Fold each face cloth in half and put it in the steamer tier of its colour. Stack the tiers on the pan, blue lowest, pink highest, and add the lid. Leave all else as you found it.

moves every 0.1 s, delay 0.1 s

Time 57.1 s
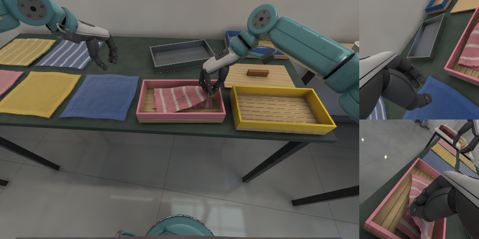C554 R526591345499599484400500505000t514541624i521547624m504553625e591550297 L442574361500600500456500410024t515473624i521434625m504433625e384527284 E500555

L502500500500500499500
L507501498499500496500
L514501496497500493500e501500501
L521501494496500490500e502500502
L529501492495500486500e503504504
L535500490493500481500e503506504
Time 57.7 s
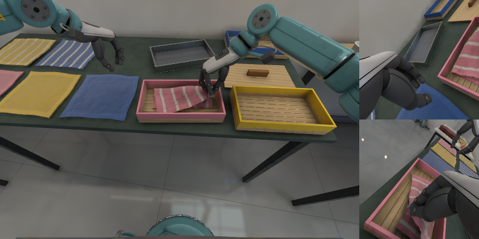C554 R526591345499599484400500505000t514541624i521547624m504553625e591550297 L452574358514599495456501410024t515473624i521434625m504433625e385528285 E500555

L540497488491499478500e503507504
L545493486489498475500e504508505
L548490484487496472500e504511505
L549484484484495469500e504512505
L548479485481494466500e505514506
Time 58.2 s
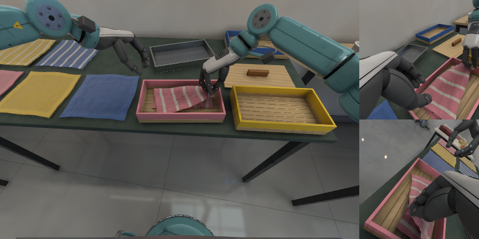C554 R526591345499599484400500505000t514541624i521547624m504553625e591550297 L477569349558578476462501408024t515473624i521434625m504433625e387532287 E500555

L545475487478492464500e506516506
L541470491474490463500e506516505
L535468496471488463500e506518505
L527469503467487462500e507520505
L519472510464485462500e507521504
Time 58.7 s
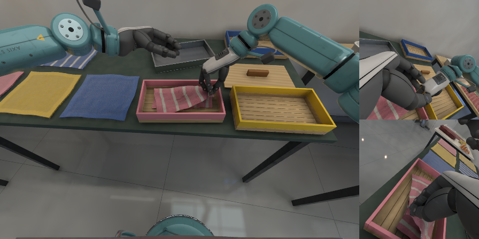C554 R526591345499599484400500505000t514541624i521547624m504553625e591550297 L497553345593518468472479406024t515473624i521434625m504433625e390539290 E500555

L512478516460484463500e508522504
L505488523456483464500
L497499529454481466500
L489509534452479468500e508518501
L481517539451477471500e508514502
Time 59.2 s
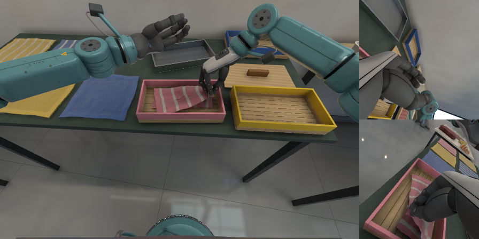C554 R527591345499599484400500505000t514541624i521547624m504553625e591550297 L499544361580445524468427440024t515473624i521434625m504433625e395552292 E500555

L472524542451475473500
L465530541452473475500
L462532535453472477500e505497504
L463536523453473479500e505494505
L467539510453474481500e505494505
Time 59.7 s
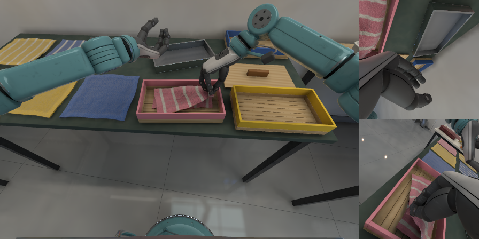C554 R526591345499599484400500505000t514541624i521547624m504553625e591550297 L482559381534468588450414489024t515473624i521434625m504433625e398553293 E500555

L472540497454475482500e505494505
L479538485455476484500
L484533475456478486500
L489527469457480487500
L493521466459481487500e505493504
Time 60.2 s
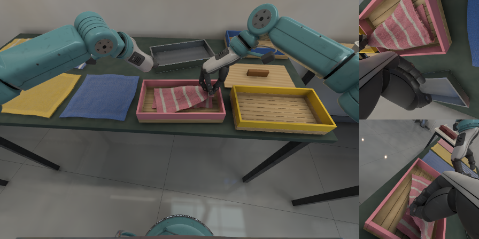C554 R526591345499599484400500505000t514541624i521547624m504553625e591550297 L467582373492551586421444526024t515473624i521434625m504433625e400550296 E500555

L497513466461481488500e506492505
L498505468463480488500e506493505
L500498472465480488500e506495504
L501493476468481489500e506495504
L503488479470482490500e506495504
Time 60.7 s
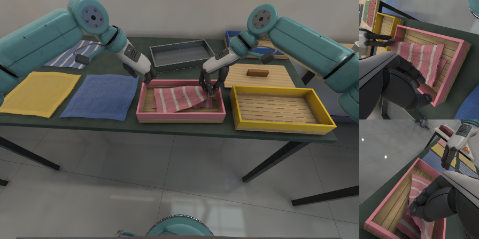C554 R526591345499599484400500505000t514541624i521547624m504553625e591550297 L466587357486592537405476522024t515473624i521434625m504433625e402548297 E500555

L503486482473484491500e505495503
L504486485477487492500e504496502
L503486487481490493500e503497502
L503487490484492495500e503498502
L502490493488494496500e502498502
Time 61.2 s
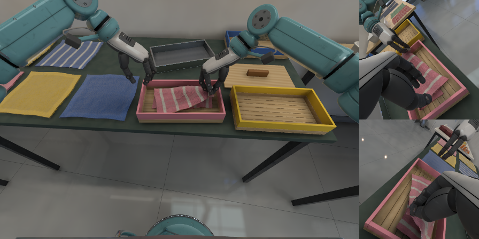C554 R526591345499599484400500505000t514541624i521547624m504553625e591550297 L468579346497599489400497502024t515473624i521434625m504433625e405545299 E500555

L502493495492496498500
L500496497496498499500
hold
hold
L501501500
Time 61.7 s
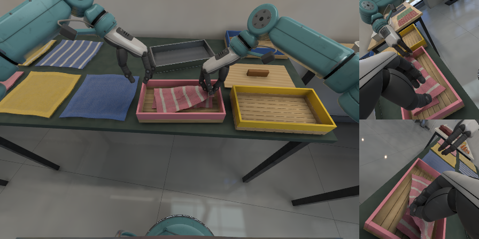C554 R526591345499599484400500505000t514541624i521547624m504553625e591550297 L469577344500598481400499499024t515473624i521434625m504433625e405544299 E500555

L507505499
L514511497499500500500
L518516496
L520519496
L519523496
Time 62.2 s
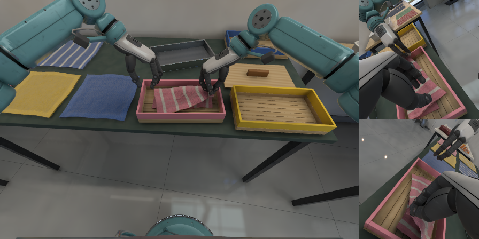C554 R526591345499599484400500505000t514541624i521547624m504553625e591550297 L476583342499598480400499499024t515473624i521434625m504433625e408548300 E500555

L518525496
L515525495
L512525496
L509523497
L506520498
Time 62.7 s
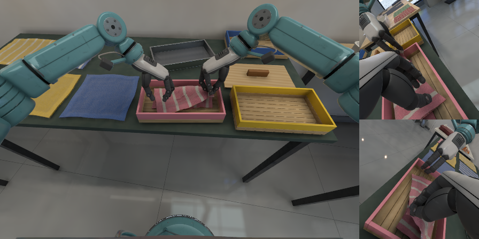C554 R526591345499599484400500505000t514541624i521547624m504553625e591550297 L483596340499598480400499499024t515473624i521434625m504433625e412555300 E500555

L503511498
L501504499
Le498497500
hold
hold
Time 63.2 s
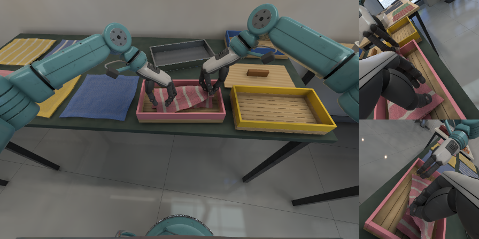C554 R526591345499599484400500505000t514541624i521547624m504553625e591550297 L484599340499598481400499499024t515473624i521434625m504433625e412555300 E500555

hold
L499502500
L499504499
L499506499
L499506499
L498506499
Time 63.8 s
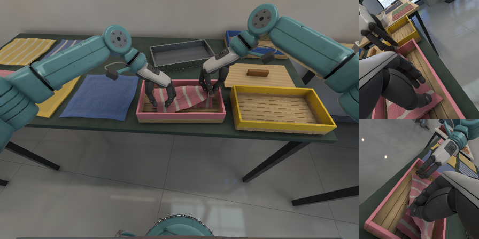C554 R526591345499599484400500505000t514541624i521547624m504553625e591550297 L483601339499598480400499499024t515473624i521434625m504433625e412557299 E500555

L498505499
L499505499
L500506499
L499506499
L499506499
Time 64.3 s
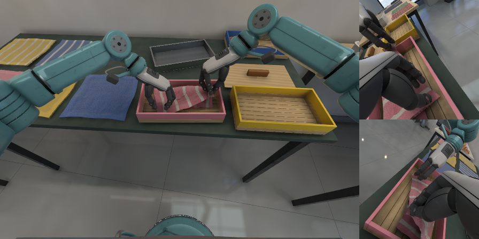C554 R526591345499599484400500505000t514541624i521547624m504553625e591550297 L483604339500598480400499498024t515473624i521434625m504433625e411558299 E500555

L499506499
L499506499
L498505499
L498505499
L499505499
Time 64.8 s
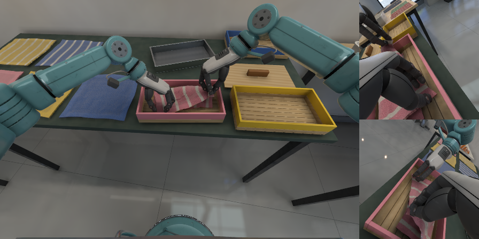C554 R526591345499599484400500505000t514541624i521547624m504553625e591550297 L482607338499598480400499499024t515473624i521434625m504433625e410560298 E500555

L499506499
L499506499
hold
L500501500
hold
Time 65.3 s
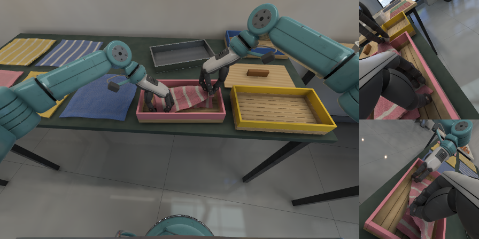C554 R526591345499599484400500505000t514541624i521547624m504553625e591550297 L482609338499598480400499498024t515473624i521434625m504433625e410561297 E500555

hold
L500500500
L500501500
L500502500
L500503499
hold
L500502499
L500502500
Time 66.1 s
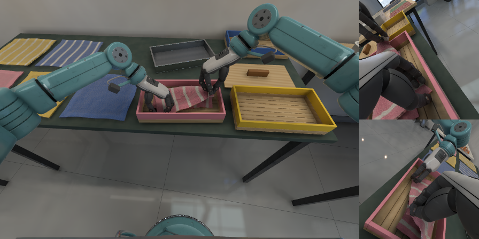C554 R526591345499599484400500505000t514541624i521547624m504553625e591550297 L482610338500598481400499498024t515473624i521434625m504434625e410561297 E500555

hold
hold
Lm500500501
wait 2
Lt500495500i500505500m500503501
Lm500505500
L499502500500499500500t500495500i500505500
Lt500495500i500506500m500505500
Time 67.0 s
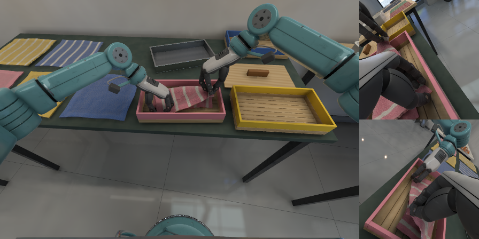C554 R526591345499599484400500505000t514541624i521547624m504553625e591550297 L482610338500598481400500498016t515469624i521438626m504437625e410561297 E500555

L499502500500500500500t500496500i500505500m500505500
Lt500496500i500506500
Lt500495500i500506500m500505500
L499502499i500506500m500505500
Lt499495499i500506499
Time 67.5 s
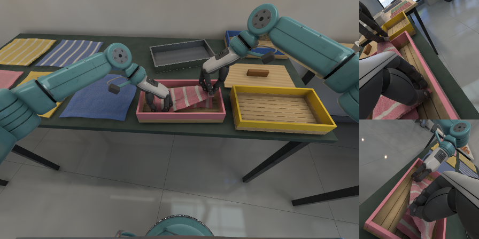C554 R526591345499599484400500505000t514541624i521547624m504553625e591550297 L482610338500598481400500498004t516463625i521446626m504443625e410561297 E500555

Lt499495500i500507499m500505501
Lt500495500m500505500
L499503500m500505500
Lt500493499m500499499
Rm501488494 Lm500498500
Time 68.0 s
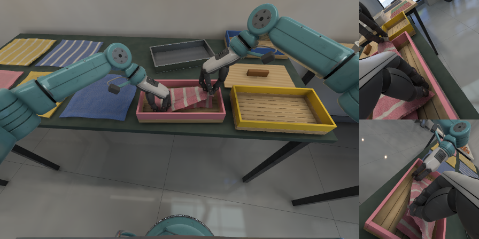C554 R526591345499599484400500505000t514541624i521547624m504554626e591550297 L482610338501598481400500498000t515460625i522450625m504449625e410562297 E500555

L498502500t501489496i499507498m500503499
L499502500t503479490i498514494m501508497
Lt504470484i497521490m501511495
Ri498483491 Li496520490m501510495
Lt504474487
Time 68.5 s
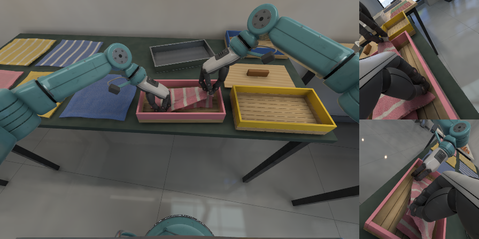C554 R526591345499599484400500505000t513542624i520547624m502554626e591550297 L482610338500598481400500498000t514453623i523451625m505450624e410562297 E500555

Lt505476487
Lm500510495
Li497519490
hold
hold
Li497518491
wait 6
R500497504500501499500 L498496501
R501495507501501499500 L497489503
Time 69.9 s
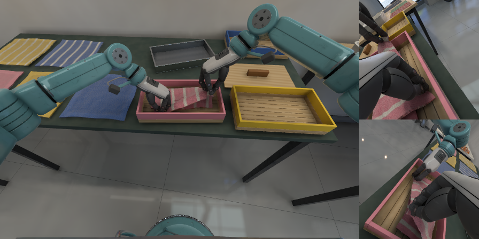C554 R526591345499599484400500505000t513542624i521546624m502554626e591550297 L482610338500598481400500498000t513452622i522452625m504450625e410562297 E500555

R501493508503500499500 L497482505
R500493507504500500500 L498479506500500501500
R501494508505500500500e502493499 L498478508501500501500
R501494508506500500500 L497478511503500500500
R502494509507500500500 L495477513506500500500t504489496i498508496m500505498
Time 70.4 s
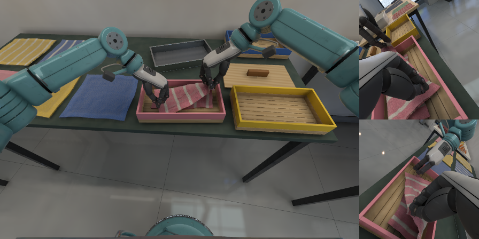C554 R527587350500600492400501505000t513542624i521546624m502554626e590547297 L480599342500599483400499498000t513452622i522452625m504450625e410556299 E500555

R502495509507500500500 L494476516508500500500t502494497i500504498m500503499
R502495511505500500500 L494477519509500500500t502499499i501501500m500501500
R502495513504500500500 L494480521509500500500t501503500i501500500m500499500
R501495515 L495483522507500500500
R501495516 L496486523505500500500t500501499m499500500
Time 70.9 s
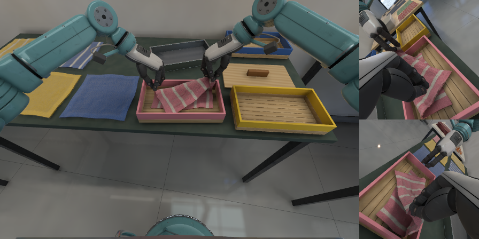C554 R528585356500600500400500505000t513542624i521546624m502554626e590546298 L477589351500600496400500498000t513455623i523450626m503449625e410551300 E500555

R501496517 L498489524503500500500i500501500
R502496517 L498491525
R501496517 L499493524
R501497516 L500495522
R501498515 L500497520
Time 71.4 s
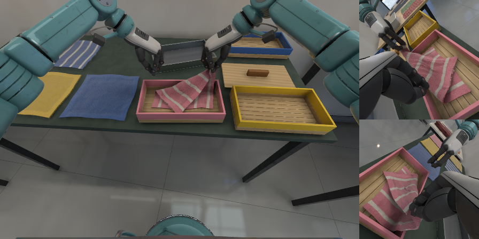C554 R529583365500600500400500505000t513542624i521546624m502554626e578542302 L477583365500600499400500498000t513456622i523450626m502449625e423545305 E500555

R501498512 L500498517m501500500
R500499507 L500499510
hold
Lm500501500
hold
hold
